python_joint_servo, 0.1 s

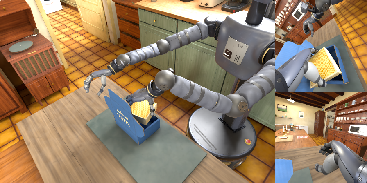R joints 72 17 -49 49 26 -35 64, 867 -162 158, 57 40 -71, 81 -39 43, 42, tips 15 18 124, 21 75 125, 4 76 125, -12 76 122, -27 78 109. L joints 74 10 -37 60 56 -85 -23, 694 59 148, 6 6 -100, -58 81 1, 96, tips 2 3 123, 24 -117 117, 4 -115 119, -15 -114 116, -28 -103 103. Torso joints 572. Base. Camera 902 574 766, -26 -69 -68, -90 42 -9
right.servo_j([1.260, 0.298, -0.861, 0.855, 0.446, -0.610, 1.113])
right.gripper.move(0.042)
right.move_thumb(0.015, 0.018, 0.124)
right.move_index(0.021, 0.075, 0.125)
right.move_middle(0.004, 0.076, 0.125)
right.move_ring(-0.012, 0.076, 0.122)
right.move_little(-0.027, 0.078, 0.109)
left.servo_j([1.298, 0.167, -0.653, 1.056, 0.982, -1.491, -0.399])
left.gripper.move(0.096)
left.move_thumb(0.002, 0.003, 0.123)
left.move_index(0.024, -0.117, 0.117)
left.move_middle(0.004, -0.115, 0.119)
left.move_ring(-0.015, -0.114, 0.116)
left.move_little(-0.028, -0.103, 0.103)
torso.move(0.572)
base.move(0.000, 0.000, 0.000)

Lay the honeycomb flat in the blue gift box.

right.servo_j([1.259, 0.301, -0.861, 0.862, 0.445, -0.613, 1.115])
right.move_thumb(0.015, 0.019, 0.124)
right.move_index(0.021, 0.074, 0.126)
right.move_little(-0.027, 0.077, 0.109)
left.servo_j([1.386, 0.075, -0.642, 0.745, 1.088, -1.476, -0.727])
left.gripper.move(0.088)
left.move_thumb(0.003, -0.030, 0.124)
left.move_index(0.023, -0.108, 0.121)
left.move_middle(0.005, -0.104, 0.121)
left.move_ring(-0.014, -0.103, 0.120)
left.move_little(-0.029, -0.106, 0.101)
